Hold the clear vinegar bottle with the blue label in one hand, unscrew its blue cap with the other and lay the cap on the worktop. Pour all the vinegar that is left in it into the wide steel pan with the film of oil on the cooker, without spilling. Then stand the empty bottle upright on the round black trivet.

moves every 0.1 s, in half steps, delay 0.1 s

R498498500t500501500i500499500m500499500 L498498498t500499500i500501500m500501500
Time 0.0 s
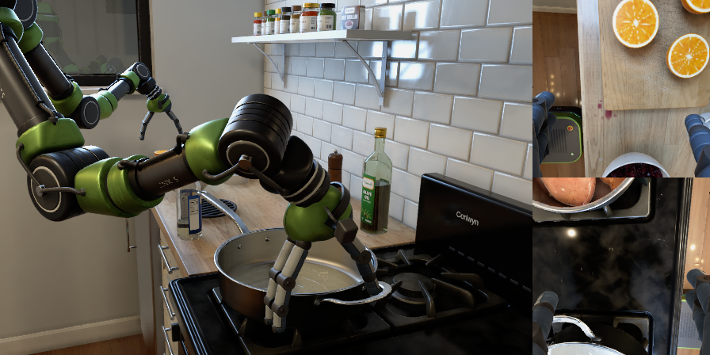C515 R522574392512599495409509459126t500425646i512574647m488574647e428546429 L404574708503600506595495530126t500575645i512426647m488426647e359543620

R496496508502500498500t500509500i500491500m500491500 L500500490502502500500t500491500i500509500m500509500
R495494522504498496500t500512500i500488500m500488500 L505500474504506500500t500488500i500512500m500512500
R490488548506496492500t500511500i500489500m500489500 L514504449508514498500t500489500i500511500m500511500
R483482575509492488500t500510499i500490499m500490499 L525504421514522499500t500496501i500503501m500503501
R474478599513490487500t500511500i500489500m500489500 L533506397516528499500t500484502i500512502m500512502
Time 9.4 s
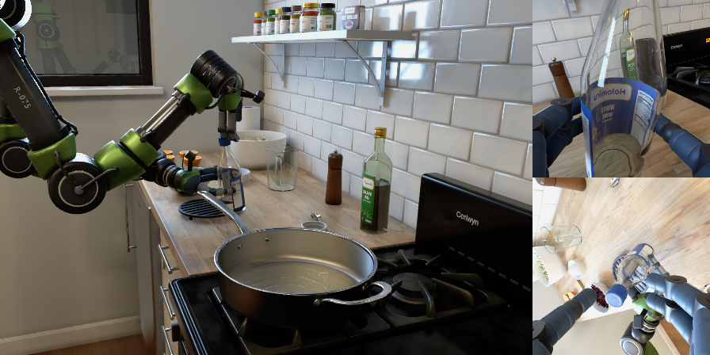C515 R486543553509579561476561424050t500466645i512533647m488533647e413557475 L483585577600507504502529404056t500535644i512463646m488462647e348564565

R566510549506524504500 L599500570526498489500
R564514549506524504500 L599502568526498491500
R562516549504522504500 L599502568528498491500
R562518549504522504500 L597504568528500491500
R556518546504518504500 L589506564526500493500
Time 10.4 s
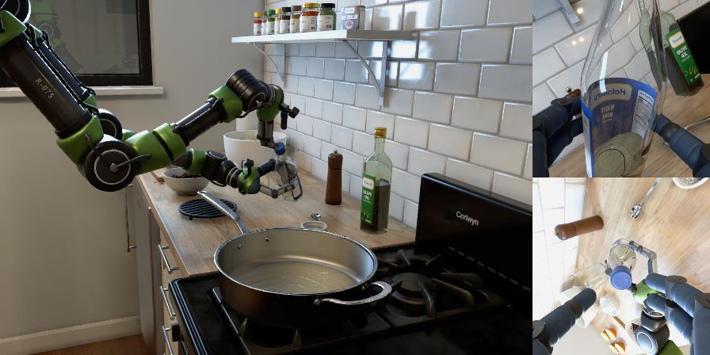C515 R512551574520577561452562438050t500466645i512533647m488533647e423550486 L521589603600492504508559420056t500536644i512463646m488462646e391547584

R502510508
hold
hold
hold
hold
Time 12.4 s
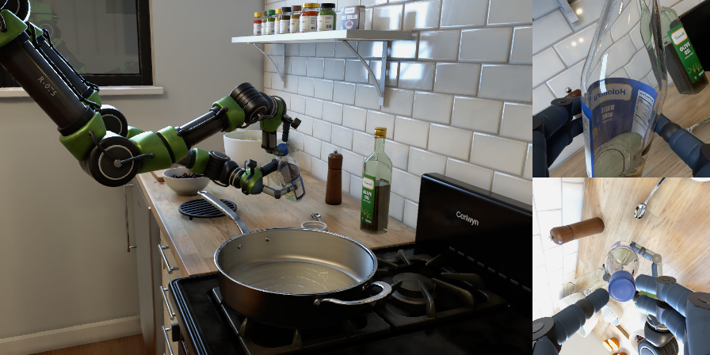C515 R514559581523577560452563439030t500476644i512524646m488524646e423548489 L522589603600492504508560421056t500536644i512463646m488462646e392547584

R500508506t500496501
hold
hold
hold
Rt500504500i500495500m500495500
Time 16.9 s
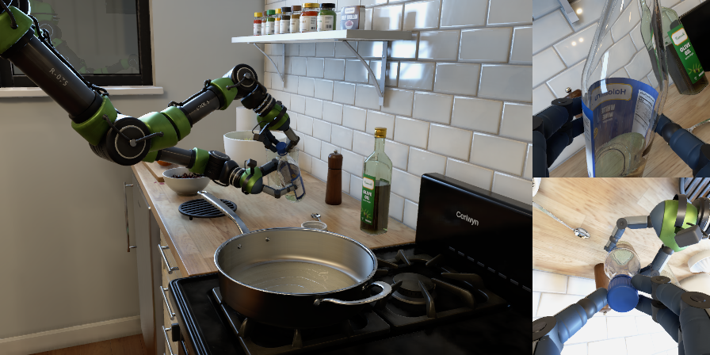C515 R514560582523578559406502534021t500480644i512518646m488518646e423544498 L522589604600492504508560420056t500536645i512464646m488463646e392547584

R498496496481428441500
R498496496486448457500
R498496496493470476500t500526488i500477490m500477490
hold
hold
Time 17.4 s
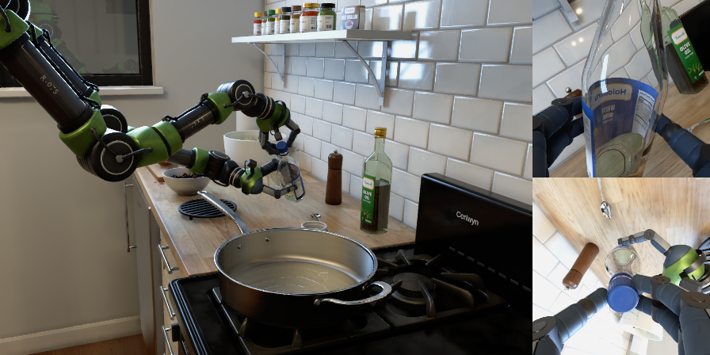C515 R514560582524577559408537490021t500480644i512518646m488518646e420548493 L522589604600492504508560421056t500536645i512464646m488463646e392547584

hold
hold
R496494496
R494490492
R491482486
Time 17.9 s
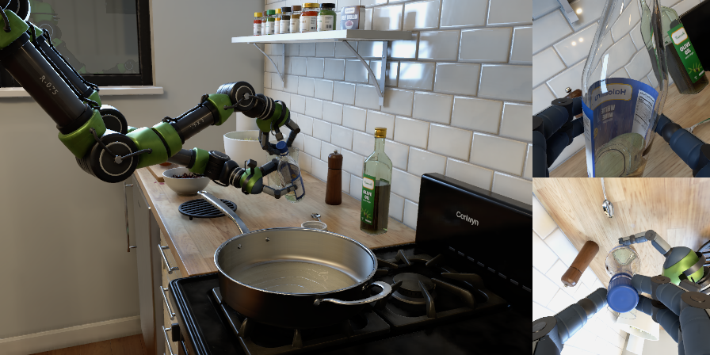C515 R514559582524577560408537489021t500480644i512518646m488518646e420548493 L522589604600492504508560421056t500536645i512464646m488463646e392547584

R487476479
R479482475494502498500 L498492500498500502500
R471500475488504497500 L502486504492500504500
R461540484482502499500 L503478512482498507500
R456578494478500505500 L507470518472498511500
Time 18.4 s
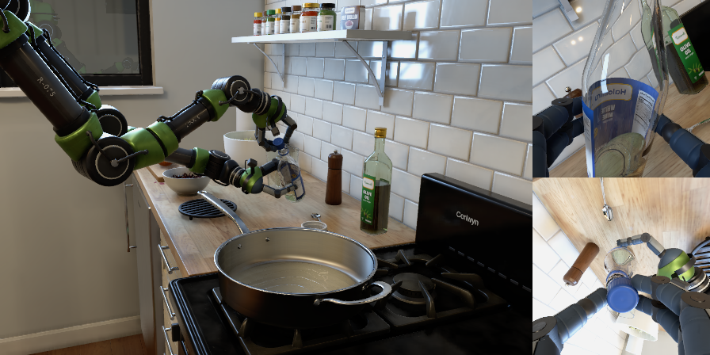C515 R510558577526579556408538489021t500480644i512518646m488518646e417551491 L522588604600494504507558419056t500536645i512464646m488463646e392546584

R456604506474498509500 L509466522463500512500
R457616512472498511500 L511462526461500514500
R459622516470498511500 L511460526459500514500
R463624516469496513500 L511460526459500514500
R465624517467496515500 L509460526459500514500
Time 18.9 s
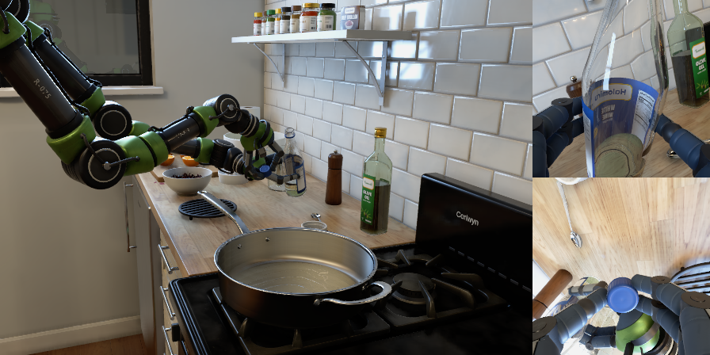C515 R501582579519590539406528481021t500480644i512518646m488518646e413551494 L525582610600505505503533406056t500536645i512464646m488463646e395543588

R467622517465496515500 L509460526461500514500
R473610515463496514500 L509464522463500514500
R477596513463496516500 L507468518470500511500
R486568507465496517500 L505474514478500509500
R492544504471498515500 L502482508486500505500
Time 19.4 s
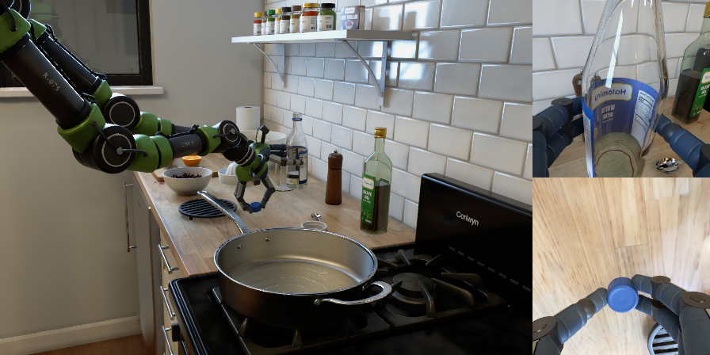C515 R495607582507599513404510473021t500480644i512518646m488518646e419542506 L528575616599517502501506400056t500536645i512464646m488463646e399538593

R496522498479498511500 L500486502492500504500
R496510496486500507500
R496502496
hold
hold
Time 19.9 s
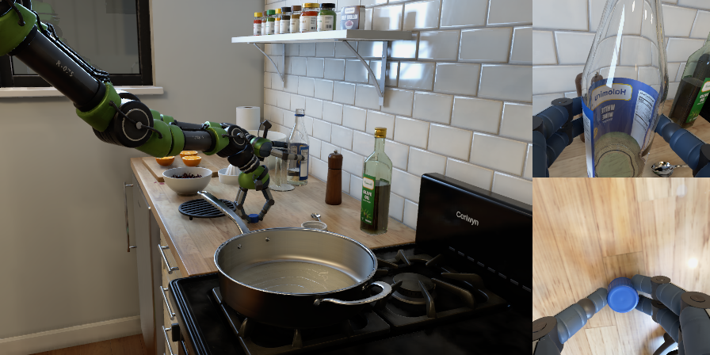C515 R495612583500600500404500471021t500480644i512518646m488518646e424534513 L528574617598519501501501400056t500536645i512464646m488463646e400537594

hold
Rt500525489
R498498496
R498502496
R498506496
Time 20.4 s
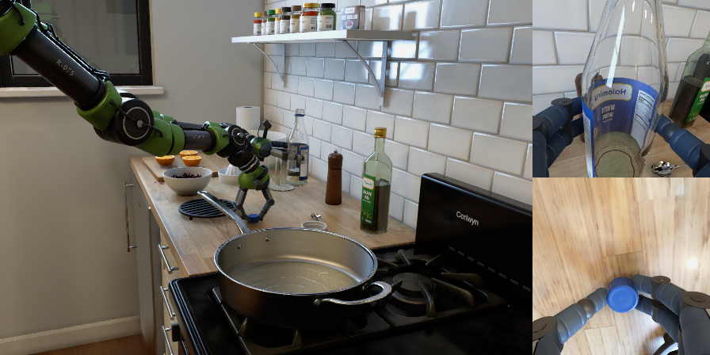C515 R495612583500600500404500471021t500480644i512518646m488518646e424534513 L528574617598519501501501400056t500536645i512464646m488463646e400537594

R496508496
R496510496
R496496496
hold
hold
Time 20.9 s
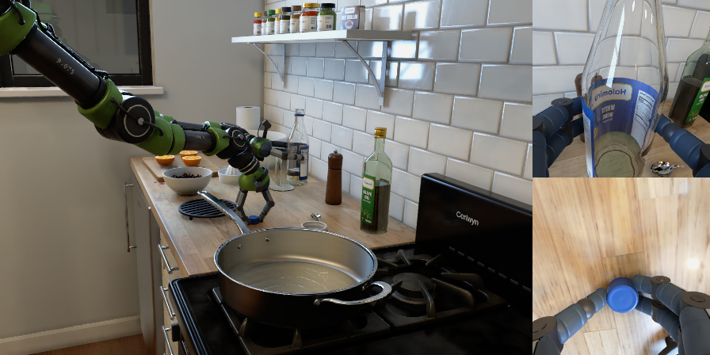C515 R495614583500600500404500471021t500480644i512518646m488518646e424533513 L528574616598519501501501400056t500536645i512464646m488463646e400537594

hold
hold
hold
Rt500524490i500478491
Rt500512496i500489496m500489496
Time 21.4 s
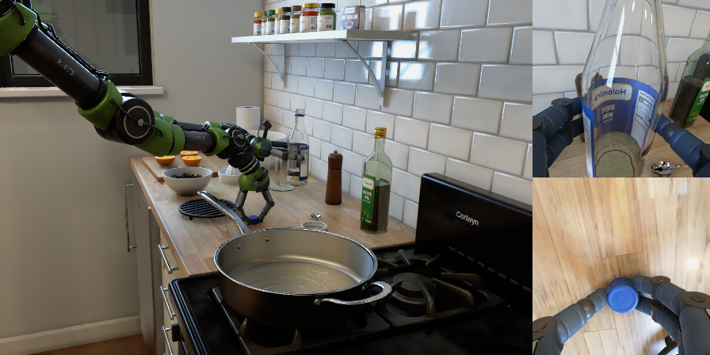C515 R495613583500600500404500471021t500480644i512518646m488518646e424533513 L528574617598519501501501400056t500536645i512464646m488463646e400537594

Rt500499500i500500501m500500501
Rt500499500i500502500m500502500
Rt500498500i500503500m500503500
Rt500497500i500504500m500504500
Rt500491500i500510500m500510500
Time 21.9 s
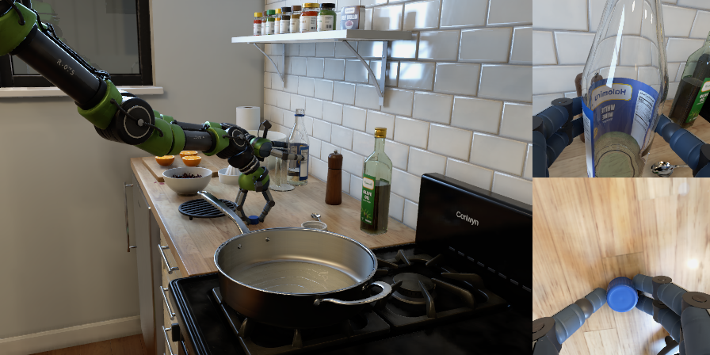C515 R495613583500600500404500471027t500477644i512521646m488521646e424533513 L528574617598519501501501400056t500536645i512464646m488463646e400537594

Ri500511500m500512500
Rt500495501i500510500m500511500
Rt500498501i500504500m500508500
Rm500505500
R498492496
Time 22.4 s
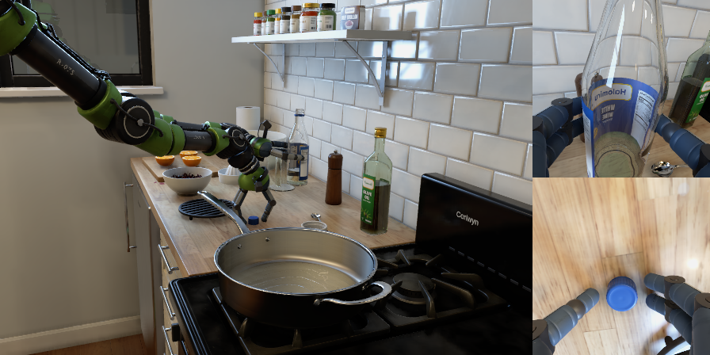C515 R495613583500600500404500471047t500469645i512532646m488534646e424533513 L528574617598519501501501400056t500536645i512464646m488463646e400537594

R498482496t500499500m500498500
R500466490502502500500m500496500
R501452482502506500500
R506444456504514502500 L496492492502502500500
R511442428508526506500 L497488484502506498500
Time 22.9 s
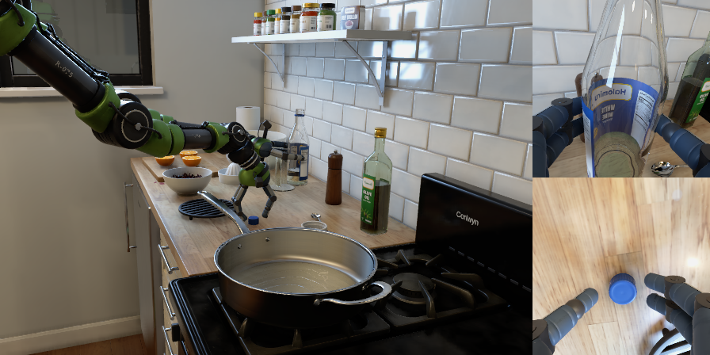C515 R495608581500600501404500473047t500468645i512531646m488532646e422538509 L528574617598519501501501400056t500536645i512464646m488463646e400537594

R516442401510534508500 L493478470506512498500
R515438389512538509500 L490468450510516496500
R513436382514538509500 L485462431514520495500
R509434382516538509500 L478458415516524493500
R507436380516538509500 L472458409518524491500
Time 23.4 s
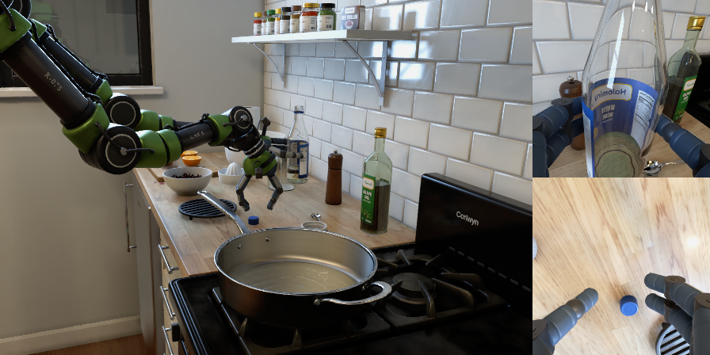C515 R499595560496599510400496499046t500468645i512532646m488532646e419549494 L527569607598517492490508401056t500536645i512464646m488463646e397541590

R507436380514538507500 L468458403520522493500
R505440378514536507500 L468462403520520493500
R505442378516536507500 L468464401520520493500
R503444376516536507500 L468468401522520493500
R501446376516536507500 L468472399522520493500
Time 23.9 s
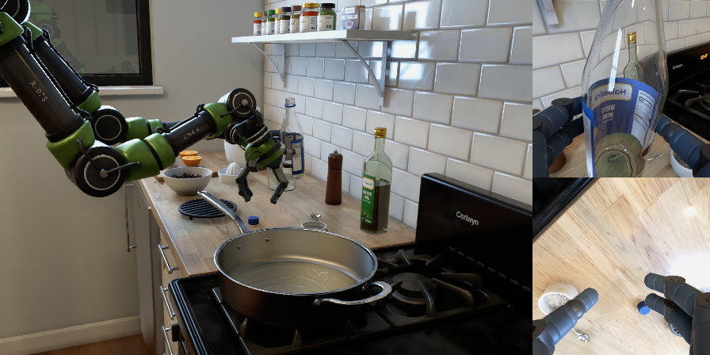C515 R500581534496597524404489526046t500468645i512531646m488532646e416555481 L520561586597514478475524406056t500536645i512464646m488463646e390549581

R497450376514538507500 L468476399524518493500
R493454376514538507500 L470480397524518493500
R491460374514538507500 L472482397526518493500
R490462371516538507500 L474488397526518495500
R488468371516538507500 L476492397528518495500
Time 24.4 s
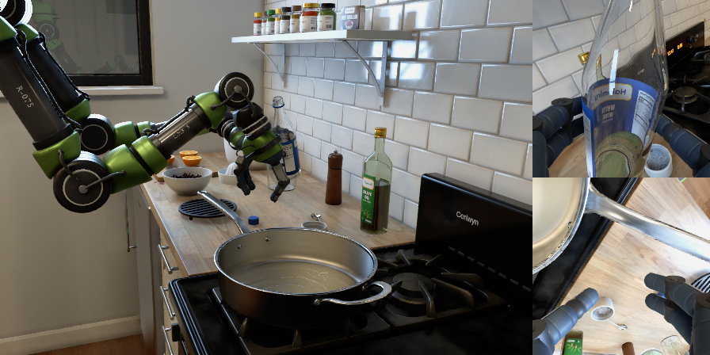C515 R500571507500593536416480550046t500468645i512531646m488532646e413558470 L514557564593515468464542417056t500536645i512464646m488463646e385553573

R484472371516538507500 L480498397528518495500
R480476371514538507500 L482502399530518495500
R476480371514540505500 L486506401532518495500
R474488373514540505500 L488510405534518495500
R472494373516542507500 L492516410534516495500
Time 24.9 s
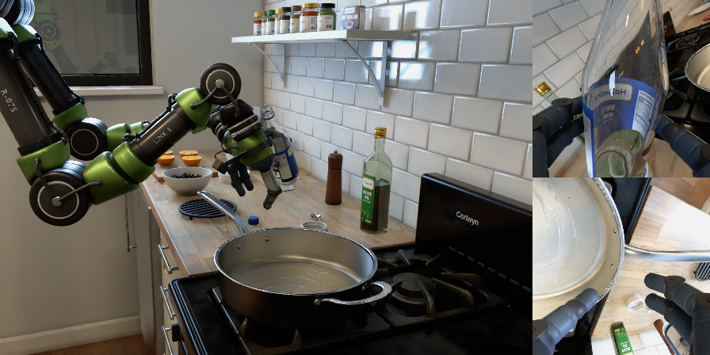C515 R497566479508588546435470570046t500468645i512531646m488532646e409560460 L511558541589521459456561434056t500536645i512464646m488463646e385554566

R469502377516542507500 L496520418534514495500
R467510378516542507500 L499524424534514497500
R469518385516542507500 L501528430534512497500
R471528389518540507500 L503532436534512497500
R473538393518540507500 L505534442536512498500
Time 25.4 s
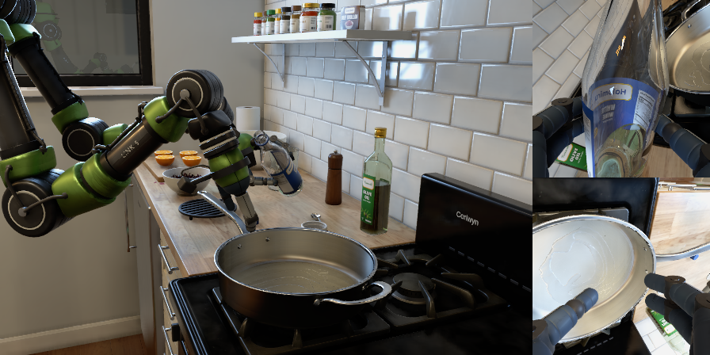C515 R491567452520583553462457582046t500468645i512531646m488532646e402562453 L511564523585530456452576457056t500536645i512464646m488463646e388552559

R474550397518540507500 L506536448536510500500
R480562403520540507500 L506536452536508500500
R486574407520538505500 L506540458534508499500
R490582417520536505500 L505534466532506499500
R493580432518532505500 L505532476528506499500
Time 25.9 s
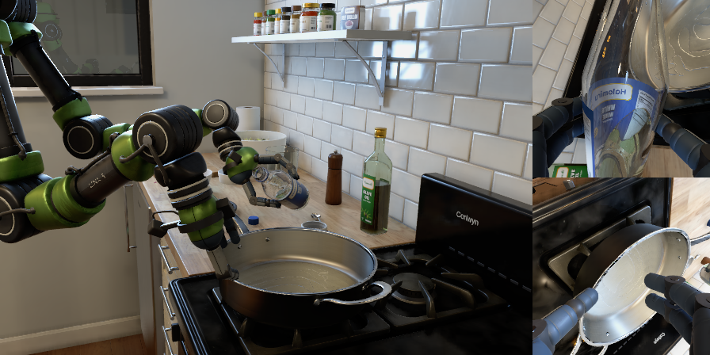C515 R488581429532575558489443581046t500468645i512531646m488532646e397563449 L513574512582540460450585482056t500536645i512464646m488463646e392549552

R496568452514526505500 L503522484522504499500
R497550468508518502500 L500514490514502499500
R499530484504510500500 L498506494508502500500
R498514494
L496498500502500500500
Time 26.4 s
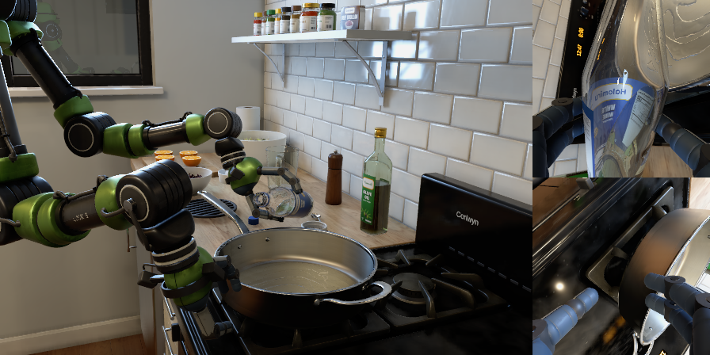C515 R488593420540571558502436577046t500468645i512531646m488532646e396563448 L514579509581545463450586495056t500536645i512464646m488463646e394547550

hold
L496496502
hold
hold
hold
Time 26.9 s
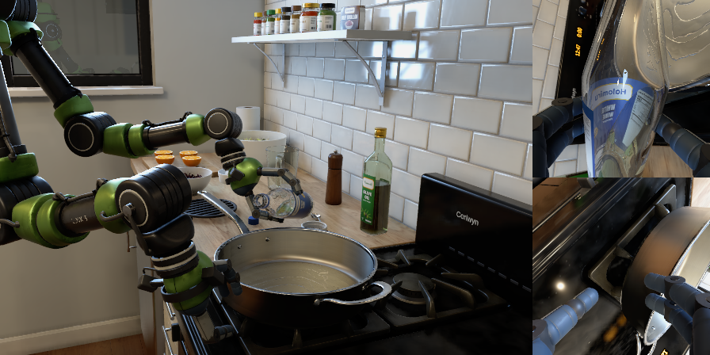C515 R488594420540571558502436576046t500468645i512531646m488532646e396563448 L514579508581545463450586495056t500536645i512464646m488463646e394547549

R496496504 L496496506
hold
hold
hold
hold
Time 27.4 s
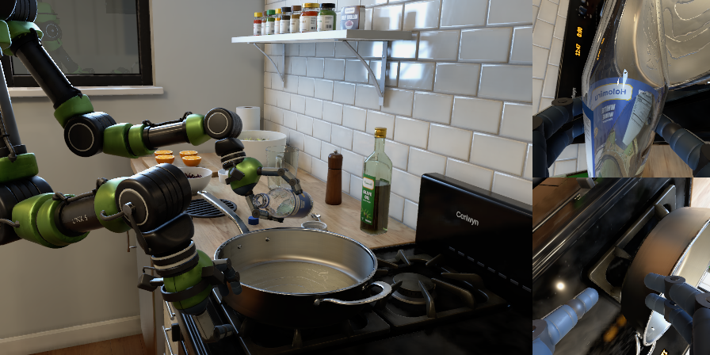C515 R488593420540571558502436577046t500468645i512531646m488532646e396563448 L514579509581545463450586495056t500536645i512464646m488463646e394547550

R498498504
R502498508
R503498512
R505498512
R505498512
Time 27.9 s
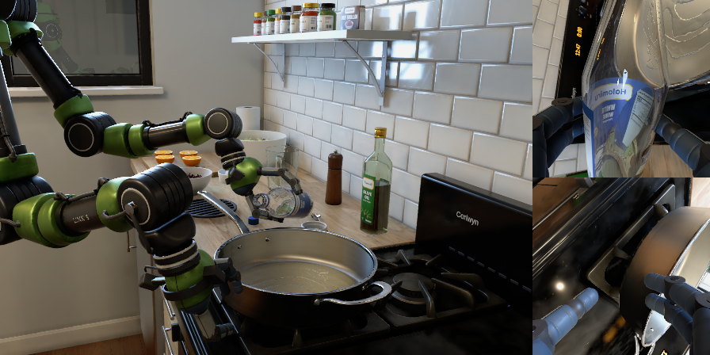C515 R489594422540571558502436577046t500468645i512531646m488532646e396563448 L514579509581545463450586495056t500536645i512464646m488463646e394547550

R505496512
R503496512
R503496512
R505498512
R496498500m500501501
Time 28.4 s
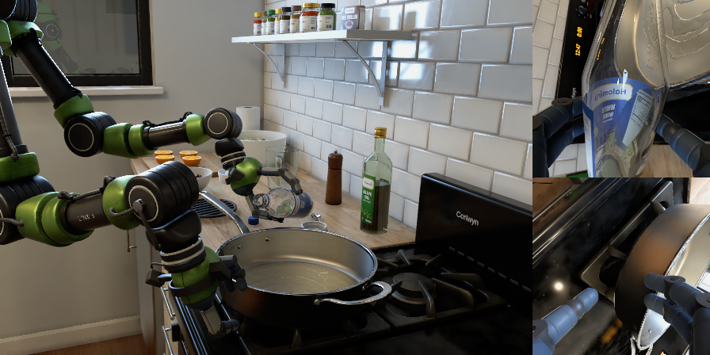C515 R490593424540571558502436576045t500468645i512531646m488529646e396563449 L514579509581545463450586495056t500536645i512464646m488463646e394547550

hold
Rm500503501
Rm500501500
hold
hold
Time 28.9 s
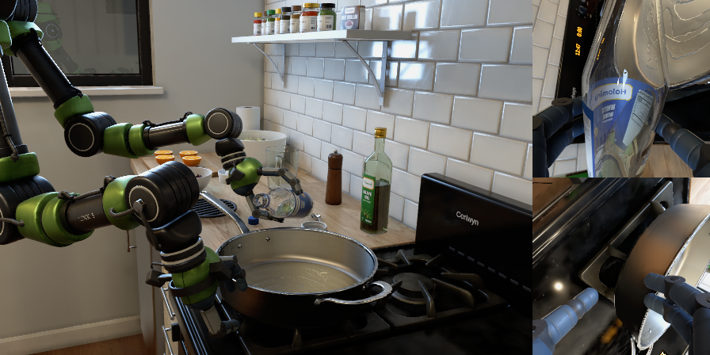C515 R490593424540571558502436576046t500468645i512531646m488531646e396563449 L514579509581545463450586495056t500536645i512464646m488463646e394547550

R498498504
R502498506
R502498508
R504498508
Rm500502501
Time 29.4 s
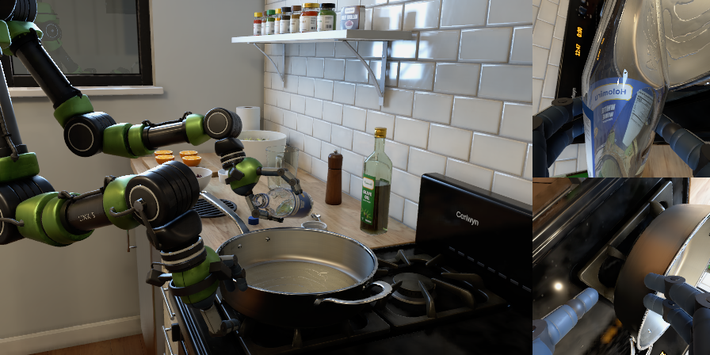C515 R490593424540571558502436576045t500468645i512531646m488529646e396563449 L514579509581545463450586495056t500536645i512464646m488463646e394547550

hold
Rm500504501 Lt500469492
Rm500504501
Rm500505502
Rm500505502
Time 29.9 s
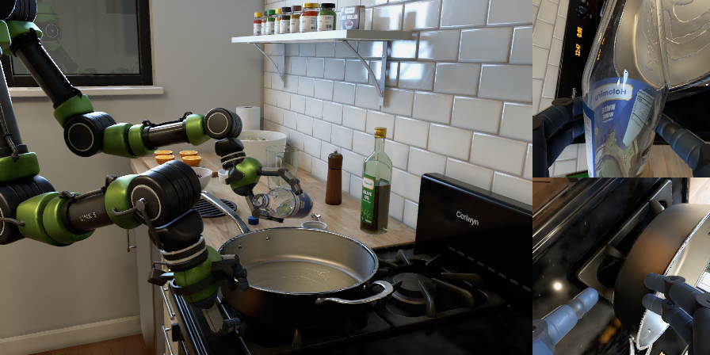C515 R491593425540571558502436576045t500468645i512531646m488529646e396563449 L514579509581545463450586495056t500537645i512465646m488464646e394547550

Rm500505502
Rm500506501
Rm500506501 L500496506508500496500
L504494510516500491500
L506490510527500485500
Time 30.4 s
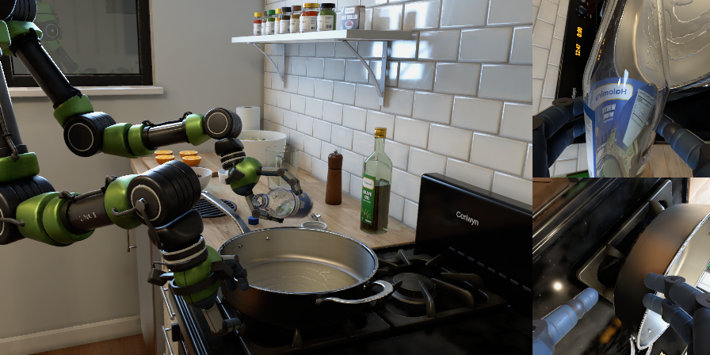C515 R491593424540571558502436576045t500468645i512531646m488529647e396563449 L515579509582545465451587498056t500537645i512465646m488464646e394547549

Rm500507501 L504488510533498481500
L502484508537498480500
L498482506539500480500
Rm500508501 L496482502537500480500
L494484498537500482500t500467489i500525494m500525494
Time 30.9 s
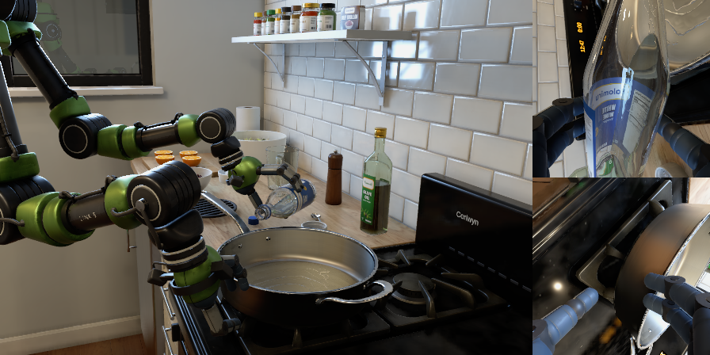C515 R491593424540571558502436576045t500468645i512531646m488530646e396563449 L516576511588541476463591521056t500537645i512465646m488464646e391549546

L494482496535500481500
L492478492535500481500
Rm500508501 L490478492535500481500
L489478487535500481500
Rm500509501 L489480485535498481500
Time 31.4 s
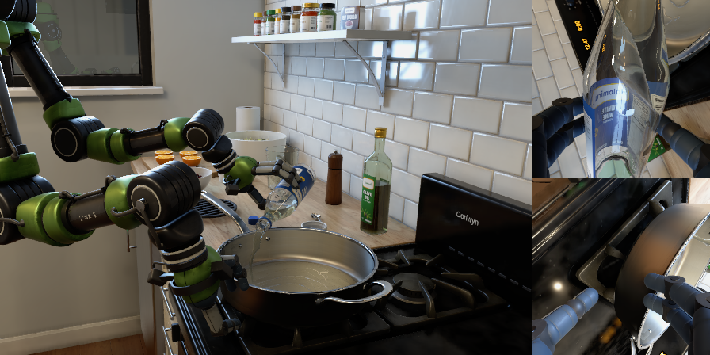C515 R490593424540571558502436576046t500468645i512531646m488530646e396563449 L515573510593534486476586545056t500537645i512465646m488464646e388550542

L487482483535498479500
L487486483531500483500
L489490485525500487500
L492492492514500493500
hold
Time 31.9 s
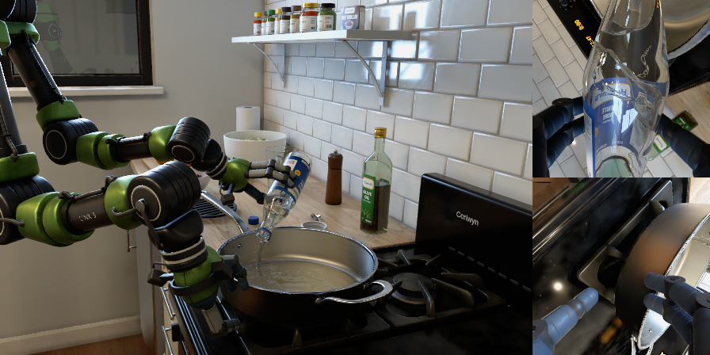C515 R490593424540571558502436576046t500468645i512531646m488530646e396563449 L513570506597525493485575564056t500537645i512464646m488463646e385550539

Rm500509501 L496496502502500498500
hold
hold
Rm500510502
hold
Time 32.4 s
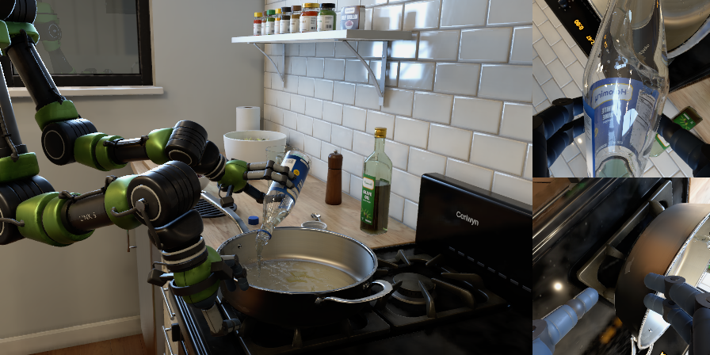C515 R490593424540571558502436576046t500468645i512531646m488530646e396563449 L513570506597523494486574565056t500537645i512464646m488463646e385550538

hold
hold
hold
Rm500510501
hold
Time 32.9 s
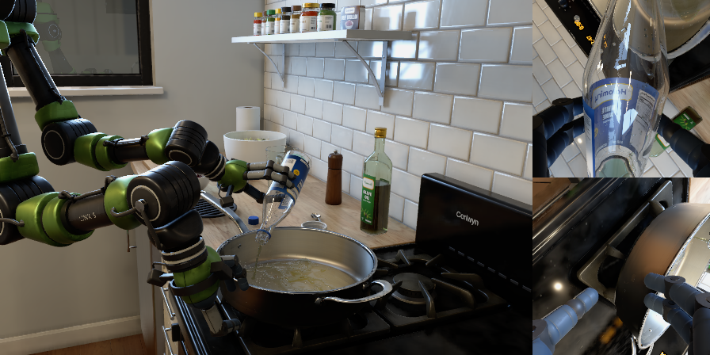C515 R490593424540571558502436576046t500468645i512531646m488531647e396563449 L513570506597524494486574565056t500537645i512464646m488463646e385550538

hold
L502500508488500505500
L505506516475500513500
L511516526455500522500
L513526533439500531500
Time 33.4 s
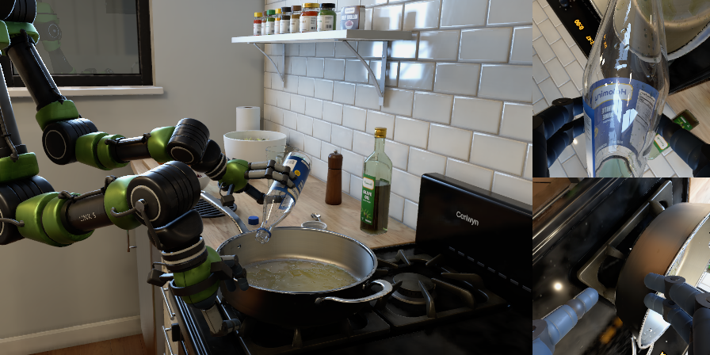C515 R490593424540571558502436576046t500468645i512531646m488531647e396563449 L514571507596527491483579558056t500537645i512464646m488463646e387550540

R500498506m500511501 L509524530426500537500
L503508528418500536500
L484464545415500526500
L463424572411498514500
L435420609410492504500
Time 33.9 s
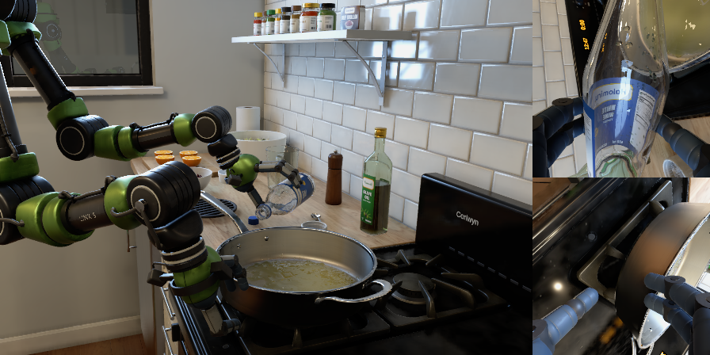C515 R490594424540571558502435576046t500468645i512531646m488531647e396563449 L515572514588539472461592507056t500537645i512464646m488463646e389551551

L414440638408486502500
L397474662412482502500
Rm500509501 L390498673416478504500
L386520679422474505500
Rm500507501 L386532681428472507500
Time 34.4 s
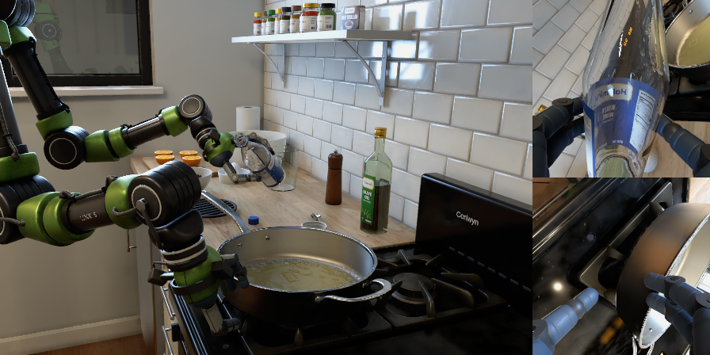C515 R490593425540571558502436576047t500468645i512531646m488533647e396563449 L498563542590521463461577450056t500537645i512464646m488463646e371560565

Rm500506501 L388540679432470509500
Rm500504500 L388544677431466511500
Rm500503500 L390552675433462515500
Rm500501500 L393556669433460519500
L406560646439462521500
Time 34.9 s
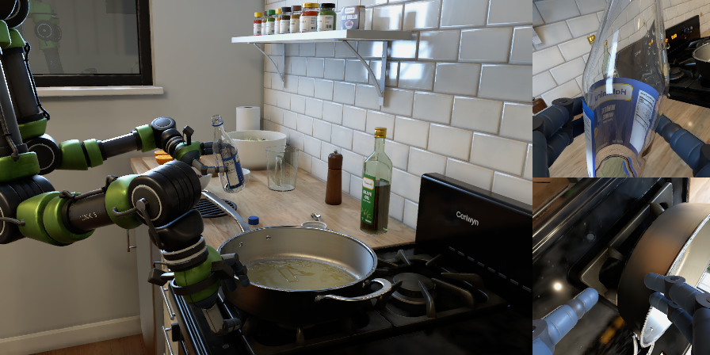C515 R491593425540571558502436576049t500468645i512531646m488536647e396563449 L472573585597512479476532408056t500537645i512464646m488463646e348564567

Rm500499500 L423560619447466520500
Rm500499500 L446560582465478514500
Rm500498500 L466558551482488509500
Rm500497499 L483548523
Rm500496499 L492534510
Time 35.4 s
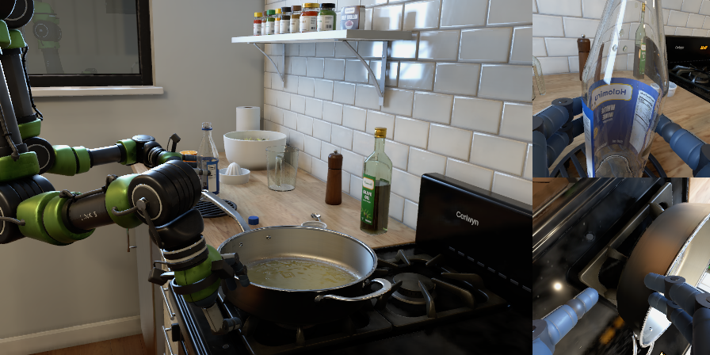C515 R491593425540571558502436577048t500468645i512531646m488535647e396563449 L459586606598519492492501400056t500536644i512464646m488463646e346565567

L496522502
L496514500
hold
hold
L498500500
